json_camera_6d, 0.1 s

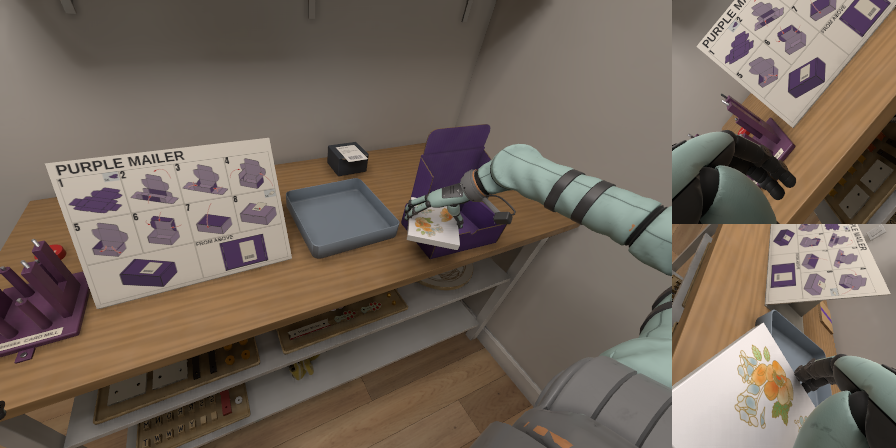R 222 -7 675, 0 58 82, -97 -19 14, 81, tips 14 -21 98, 19 97 100, 4 96 103. L -419 253 345, -9 70 70, 32 69 -65, 35, tips 12 -15 105, 18 -63 106, 3 -63 105. Base. Head -34 35. Camera 1402, 6 -76 -65
{"right": {"position": [0.222, -0.007, 0.675], "rotation": [-0.237, 0.794, -0.560, -0.971, -0.193, 0.137], "gripper": 0.081, "thumb": [0.014, -0.021, 0.098], "index": [0.019, 0.097, 0.100], "middle": [0.004, 0.096, 0.103]}, "left": {"position": [-0.419, 0.253, 0.345], "rotation": [0.943, -0.163, 0.289, 0.318, 0.691, -0.649], "gripper": 0.035, "thumb": [0.012, -0.015, 0.105], "index": [0.018, -0.063, 0.106], "middle": [0.003, -0.063, 0.105]}, "base": [0.000, 0.000, 0.000], "head": [-0.600, 0.619]}

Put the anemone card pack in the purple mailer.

{"right": {"position": [0.267, -0.004, 0.685], "rotation": [-0.382, 0.758, -0.529, -0.923, -0.286, 0.257], "gripper": 0.081, "thumb": [0.011, -0.017, 0.099], "index": [0.018, 0.076, 0.106], "middle": [0.005, 0.082, 0.105]}, "left": {"position": [-0.419, 0.253, 0.345], "rotation": [0.943, -0.163, 0.289, 0.319, 0.691, -0.649], "gripper": 0.035, "thumb": [0.013, -0.016, 0.105], "index": [0.018, -0.063, 0.105], "middle": [0.003, -0.063, 0.105]}, "base": [0.000, 0.000, 0.000], "head": [-0.600, 0.619]}
